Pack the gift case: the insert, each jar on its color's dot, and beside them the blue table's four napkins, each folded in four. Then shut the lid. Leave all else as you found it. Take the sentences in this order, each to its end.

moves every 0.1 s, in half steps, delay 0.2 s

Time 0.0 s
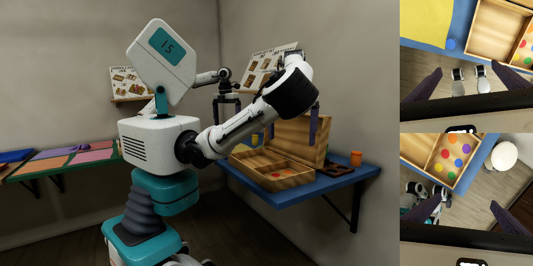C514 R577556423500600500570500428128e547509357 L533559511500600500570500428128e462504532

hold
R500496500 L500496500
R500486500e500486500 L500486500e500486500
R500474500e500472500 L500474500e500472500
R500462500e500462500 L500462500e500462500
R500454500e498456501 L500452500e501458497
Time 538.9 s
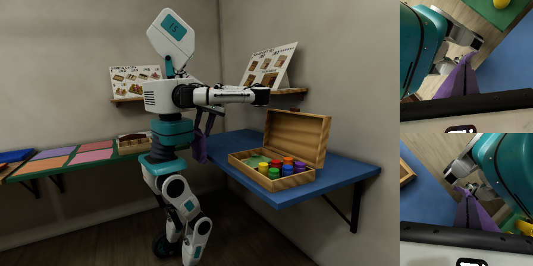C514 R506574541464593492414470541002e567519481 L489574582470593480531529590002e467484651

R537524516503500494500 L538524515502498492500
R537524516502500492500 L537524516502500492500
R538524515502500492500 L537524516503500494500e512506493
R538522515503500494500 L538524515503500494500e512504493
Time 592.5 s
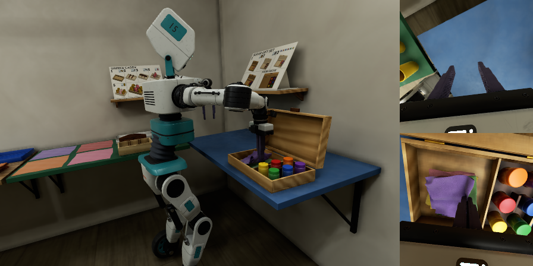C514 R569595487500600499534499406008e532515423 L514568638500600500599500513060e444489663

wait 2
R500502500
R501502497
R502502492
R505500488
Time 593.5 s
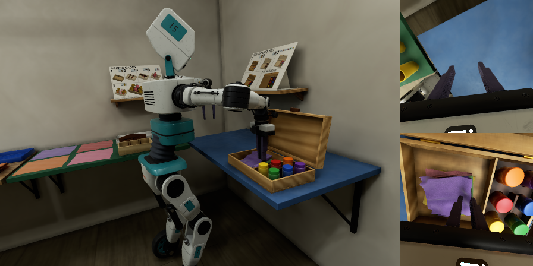C514 R570595485500600499534499406019e531514422 L514568638500600500599500513060e444489663

R506498485
R505492488
R502482492
R501466497
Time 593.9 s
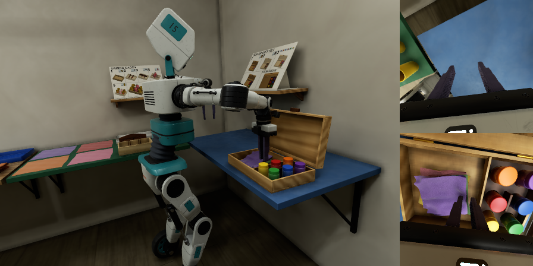C514 R571595481500600499534499406019e529514421 L514568638500600500599500513060e444489663

R499450503
R497438506500500500510
R496434509
R493434508500500500526
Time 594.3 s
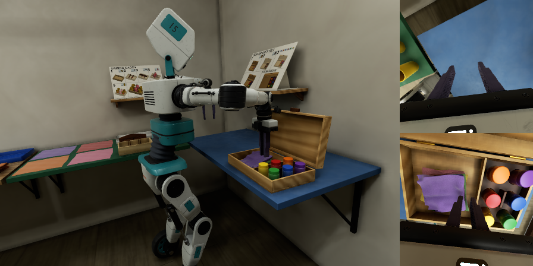C514 R572588481500600500533500406019e528513420 L514568638500600500599500513060e444489663

R490434503
R489434497501500502515
R490440490
R491456489e502504499
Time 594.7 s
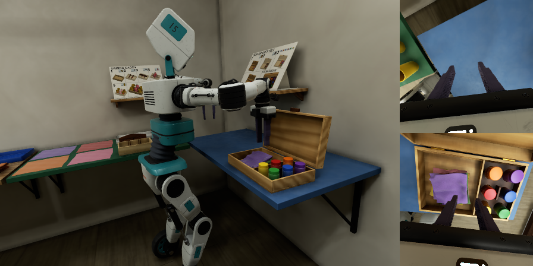C514 R570573482501600500533499406045e528513420 L514568638500600500599501513060e444489663

Re503506501
hold
R500502500498500501500
R500500500
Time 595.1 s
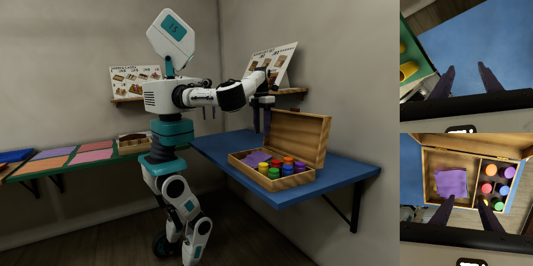C514 R568563480500600500533500406060e527513420 L514568638500600500599500513060e444489662

hold
R503494501
R506486503501500497500
R512474505503500496504
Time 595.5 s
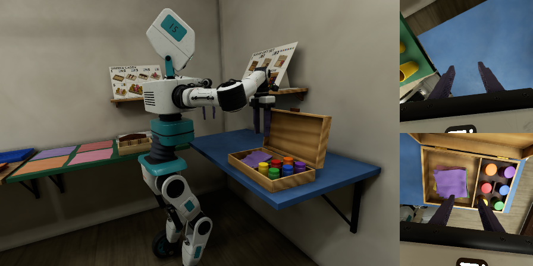C514 R568563480500600499533500406060e527513420 L514568638500600500599500513060e444489662

R519462505503500496500
R525452507502500495508
R530442508502498492500
R534436511502498492503
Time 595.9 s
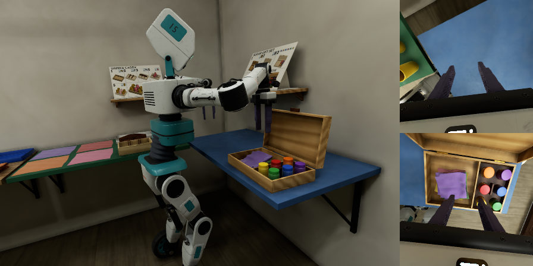C514 R571558481502600501533500406060e529513421 L514568638500600500599500513060e444489662

R538436511502500492500
R544444512502500492500
R547452515e536478531 Le500498500
R551458517e536466535
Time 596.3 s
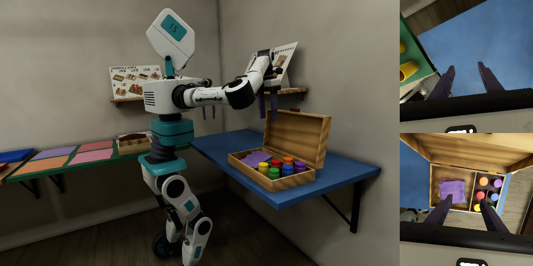C514 R578545483508600503534500406071e536512426 L514568638500600500599500513060e444489662

R558460518e534462536
R561470519e533464539
R565480521498500501500e533466543
R562490520497500504500e536476548
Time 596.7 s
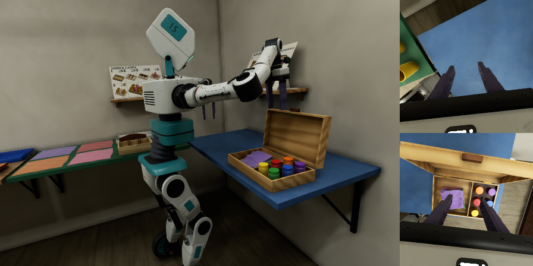C514 R590535487509600504534500406071e544506433 L514568638500600500599500513060e444489662

R554498518497500504500e532484544
R543506515497500504500
R533506509
R522504506
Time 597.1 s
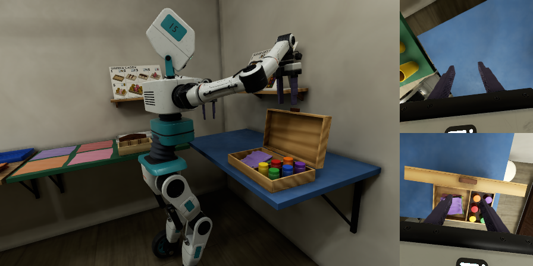C514 R603532491506600502534500406071e551500443 L514568638500600500599501513060e444489662

R509500504500500500500
hold
hold
hold
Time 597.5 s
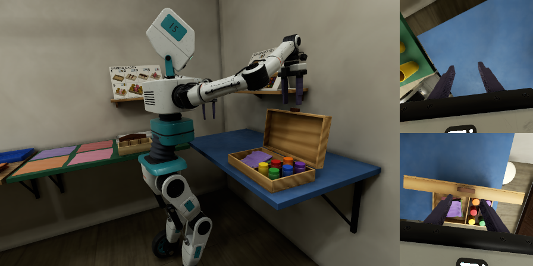C514 R607532493504600501534500406071e554499448 L514568638500600500599500513060e444489662

R500502500
R503504501
R505506502
R505508502499500503500
R504508503499500503497
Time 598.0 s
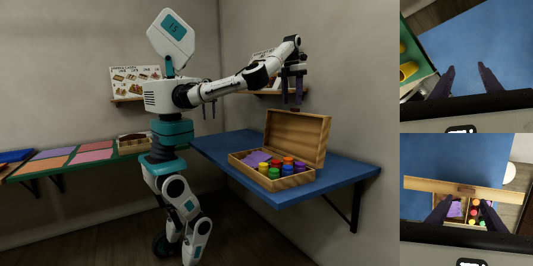C514 R608533493505600501534500406071e554499448 L514568638500600500599500513060e444489662

R505508504499500503500
R506510503
R505510502499500503500
R505508502
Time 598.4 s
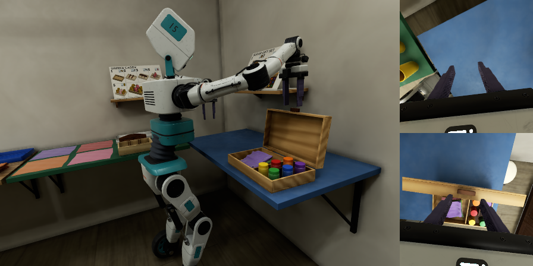C514 R609534494503600501534500406071e555499449 L514568638500600500599500513060e444489662

R504508503499500503500
R504510503
R504510503498500501500
R505510502498500501497
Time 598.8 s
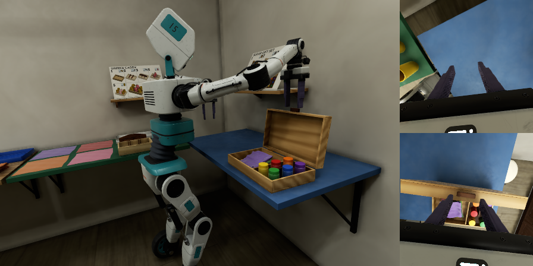C514 R610536494501600500534500406068e556499450 L514568638500600500599500513060e444489662

R504510503499500503500
R503512501
R503512501
R502512499
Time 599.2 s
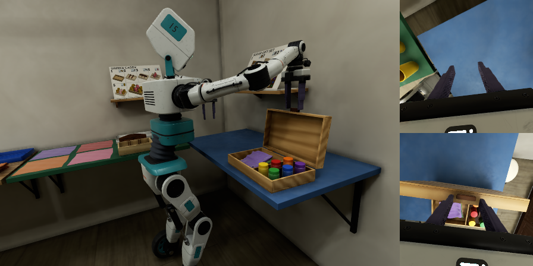C514 R611539495499600499534500406065e557500452 L514568638500600500599500513060e444489662

R500510500498500501500
R500508500
R500506500
hold
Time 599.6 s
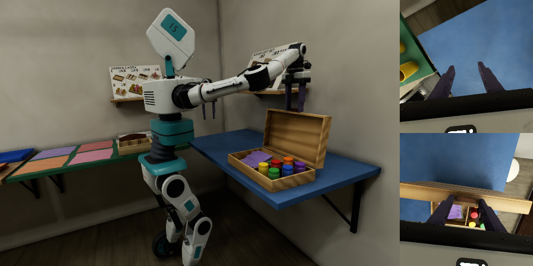C514 R611541495499600499534500406065e557500452 L514568638500600500599500513060e444489662

hold
R500504500500500500491
R501502502500500500483
R501500502
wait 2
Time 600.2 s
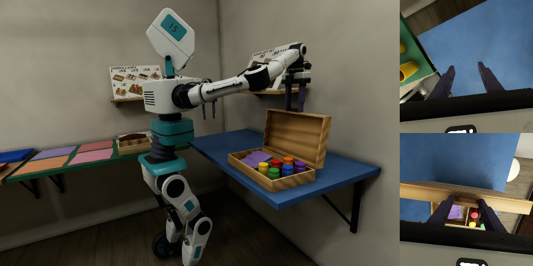C514 R611541495499600499534500406065e557500452 L514568638500600500599500513060e444489662

R501500497500500500490
hold
R501500497500500500490
hold
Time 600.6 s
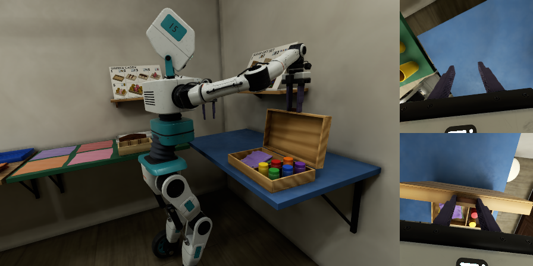C514 R611541495498600499534500406049e557500452 L514568638500600500599500513060e444489662

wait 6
R496500497
R493498495
R487498493500500500500
R482496492500500500500
R475496489499500498500
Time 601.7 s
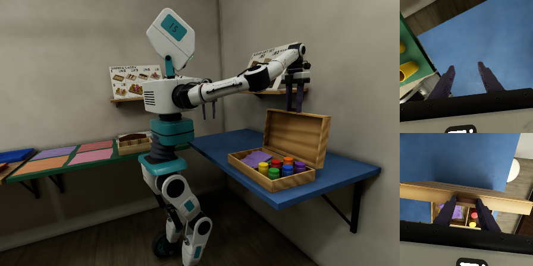C514 R610541495500600500534500406049e556501451 L514568638500600500599501513060e444489662

R473496488501500497500
R473496488
R473496488500500500500
R472498486500500500500
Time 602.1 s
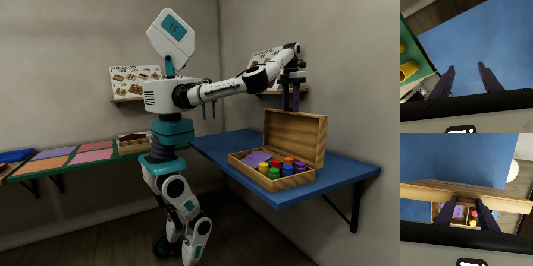C514 R605540493503600501534500406050e553502446 L514568638500600500599500513060e444489662

R470498487501500497500
R472500486
R473500488500500500500
R473500488500500500500
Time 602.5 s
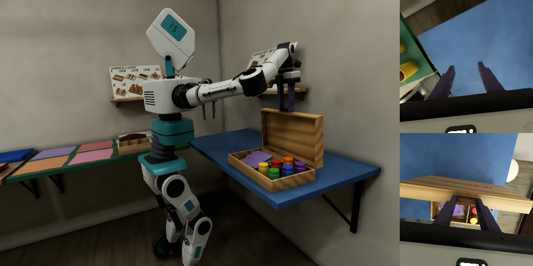C514 R599540491506600502534500406050e550504440 L514568638500600500599501513060e444489662

R472502486501500497500
R472502486501500497500
R472504486
R473504488500500500500
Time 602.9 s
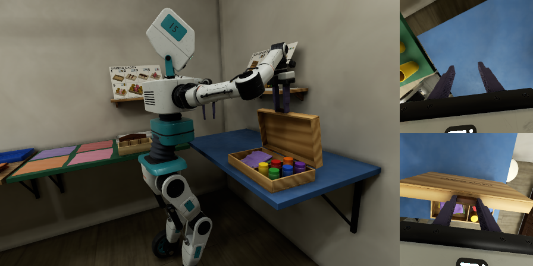C514 R594540489509600503534500406050e546506435 L514568638500600500599501513060e444489662

R473504488500500500500
R473506488
R473506488498500501500
R473508488
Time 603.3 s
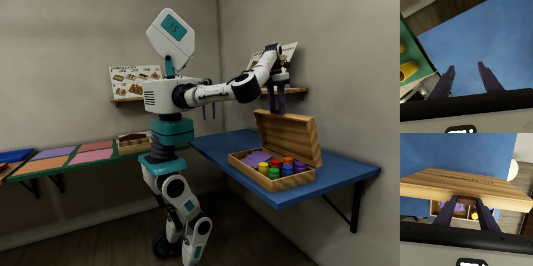C514 R588541486511599504534500406050e541508430 L514568638500600500599501513060e444489662

R473508488
R473508488498500501500
R474508487
R474510487
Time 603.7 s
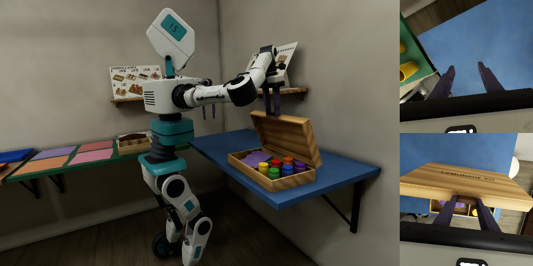C514 R582543484511599504534500406050e537510427 L514568638500600500599500513060e444489662

R474510487498500501500
R475512489
R475512489
R478510489
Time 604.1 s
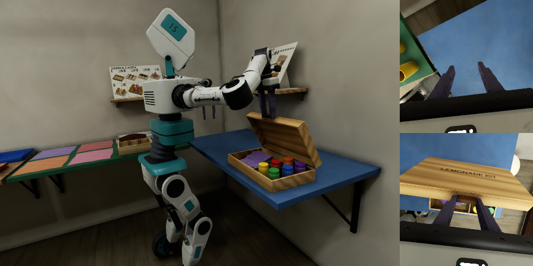C514 R577545482512599504534500406050e533512424 L514568638500600500599501513060e444489662

R483508491498500501500
R487506493
R490504494
R495502496
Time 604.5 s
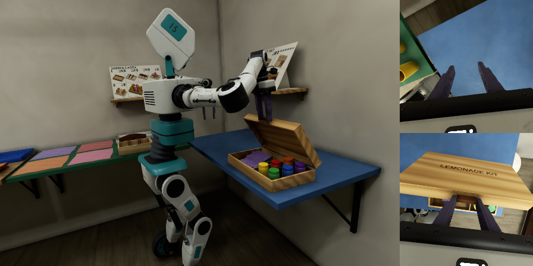C514 R572547481512599504534500406050e529514421 L514568638500600500599501513060e444489662

hold
hold
R498502497
R493504495
R489506492500500500500
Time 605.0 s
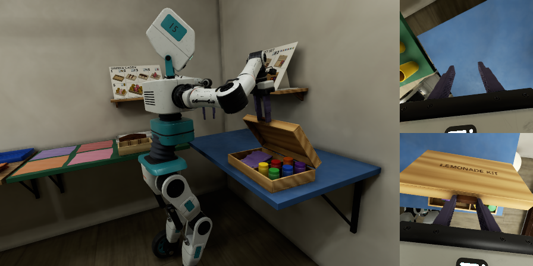C514 R571548480512599504534500406049e528514420 L514568638500600500599500513060e444489662

R486508492
R482512492e485512494
R479514491e485516494
R478516489
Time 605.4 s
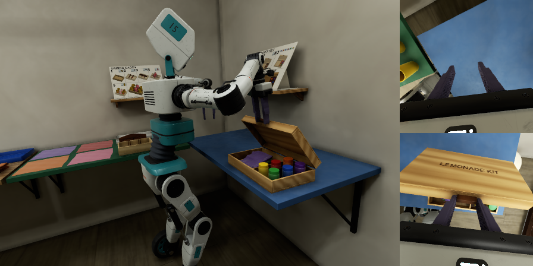C514 R569549479513599505534500406050e525515419 L514568638500600500599501513060e444489662

R478516489
R478516489
R481516490
R481518490497500504500
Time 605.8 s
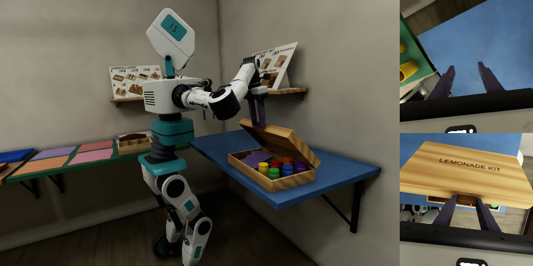C514 R564553478513599505534500406050e521519417 L514568638500600500599500513060e444489662

R481518490498500505500
R481518490497500506500
R481520490
R481520490498500505500
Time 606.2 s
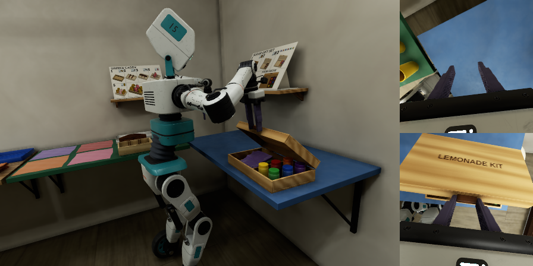C514 R560557476512599504534500406050e516520415 L514568638500600500599500513060e444489662

R482520492497500506500
R482522492
R483522491498500505500e481492495
R484522493498500505500e484492495
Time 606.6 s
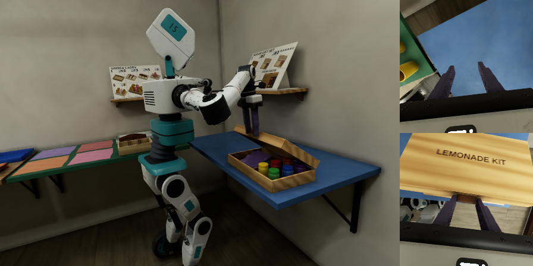C514 R556561475508600503534500406050e512522414 L514568638500600500599501513060e444489662

R484522493497500506500
R484522493
R486522492498500505500
R487522493
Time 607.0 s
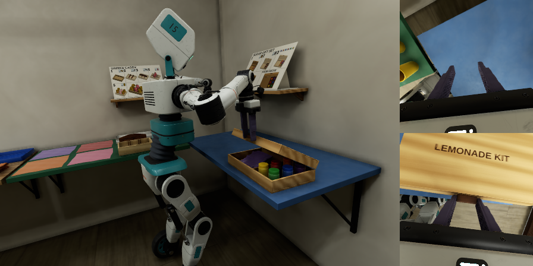C514 R552566473506600502534500406050e508521413 L514568638500600500599500513060e444489662

R487524493497500506500
R487524493
R487524493498500505500
R487526493498500505500
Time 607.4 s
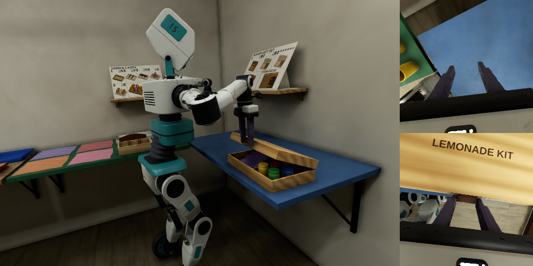C514 R550571472503600501534500406050e505521412 L514568638500600500599500513060e444489662

R490526494497500506500
R490524494
R490524494497500504500e496504500
R490526494498500505500
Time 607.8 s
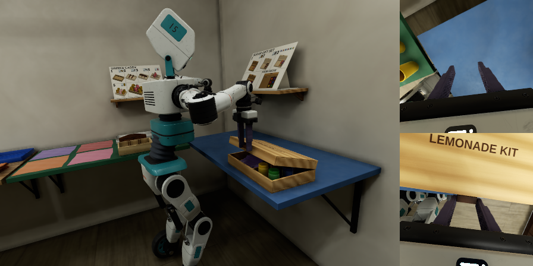C514 R547577471500600500534500406049e503521412 L514568638500600500599500513060e444489662

R493526495497500506500
R493522495
R495518496497500504500
R496514497
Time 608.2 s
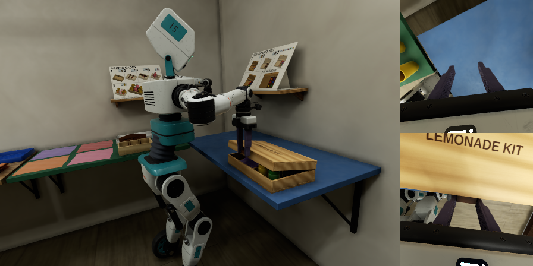C514 R545583471498600499534500406050e502521412 L514568638500600500599500513060e444489662

R498510497
hold
hold
R499500498
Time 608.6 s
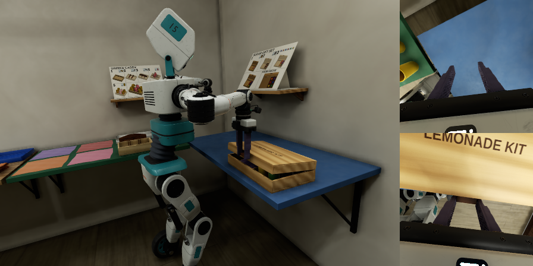C514 R545585471497600499534500406050e501520411 L514568638500600500599500513060e444489662

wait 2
R499502498
R498506497
R498508497
R498510497499500503500
R498510497
R498508497
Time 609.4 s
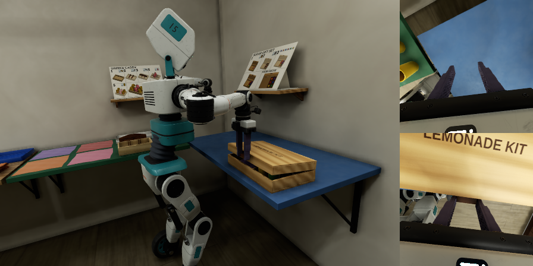C514 R545586470497600499534500406049e501520411 L514568638500600500599500513060e444489662

R499508498
R498508497
R499508498
R499508498
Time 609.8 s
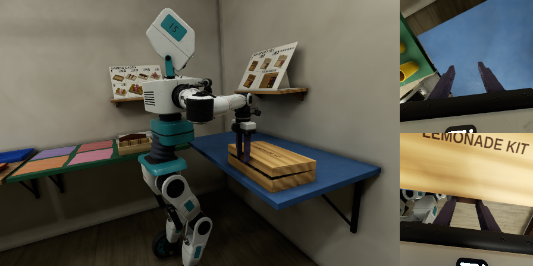C514 R544588470497600499534500406049e500520411 L514568638500600500599500513060e444489662

R499508498497500504500
R499506498
R499506498
R499506498
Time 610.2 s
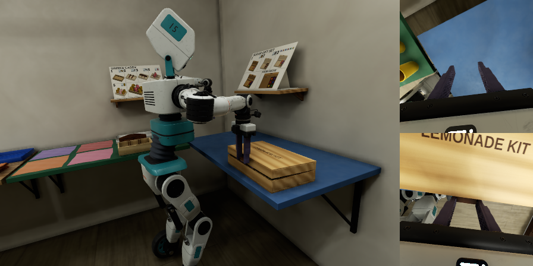C514 R544590470496600499534500406050e501519411 L514568638500600500599500513060e444489662

R499504498
R499504498
R499504498
R499504498
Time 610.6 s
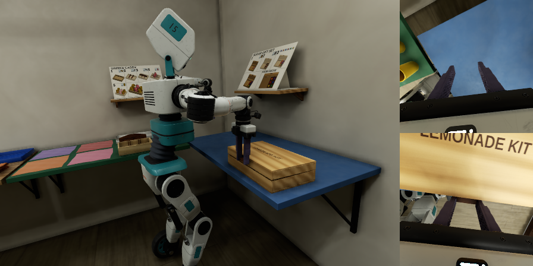C514 R544591470496600498534500406049e501519411 L514568638500600500599500513060e444489662

R499504498
R499504498
R499504498
hold
